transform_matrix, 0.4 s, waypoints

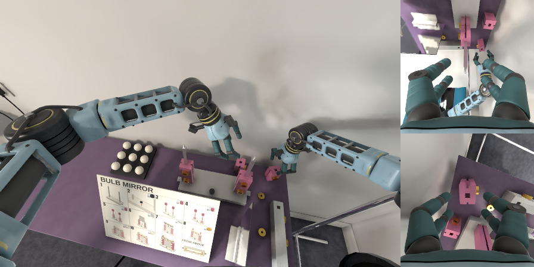R 472 -368 864, 0 0 -100, -100 -8 0, 55, tips 18 -36 131, 19 35 131, -19 35 131, -19 -36 131. L 429 -119 1093, -12 -52 -85, 97 -25 1, 56, tips 18 36 131, 19 -36 131, -19 -37 131, -19 36 131. Base. Head -2 52. Camera 130 -5 1546, 61 -2 -79, -4 -100 0
right matrix: 0.080 -0.997 0.002 0.472 -0.997 -0.080 -0.001 -0.368 0.001 -0.002 -1.000 0.864; gripper: 0.055; thumb: 0.018 -0.036 0.131; index: 0.019 0.035 0.131; middle: -0.019 0.035 0.131; ring: -0.019 -0.036 0.131
left matrix: 0.219 0.968 -0.124 0.429 0.817 -0.251 -0.519 -0.119 -0.533 0.012 -0.846 1.093; gripper: 0.056; thumb: 0.018 0.036 0.131; index: 0.019 -0.036 0.131; middle: -0.019 -0.037 0.131; ring: -0.019 0.036 0.131
base: 0.000 0.000 0.000
head: -0.041 0.906

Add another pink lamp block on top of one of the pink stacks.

right matrix: 0.079 -0.997 -0.002 0.471 -0.997 -0.079 0.002 -0.368 -0.002 0.002 -1.000 0.810; thumb: 0.018 -0.035 0.131; middle: -0.019 0.036 0.131
left thumb: 0.018 0.037 0.131; index: 0.019 -0.037 0.131; ring: -0.019 0.037 0.131
